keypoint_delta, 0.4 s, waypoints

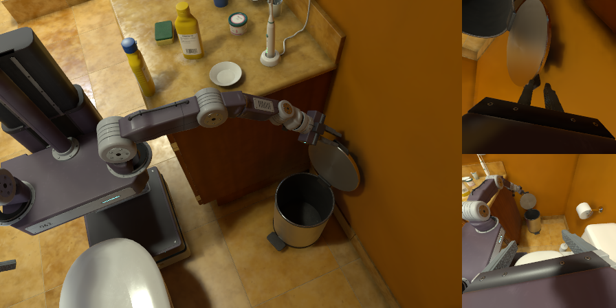R -513 691 93, 72 61 32, 48 -11 -87, 110. L 288 1048 642, 78 63 -4, 37 -40 84, 26. Camera 1671, -8 87 50, 100 9 0

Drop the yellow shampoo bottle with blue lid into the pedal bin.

R499500500501500500501500500 L451433486493507517488514508
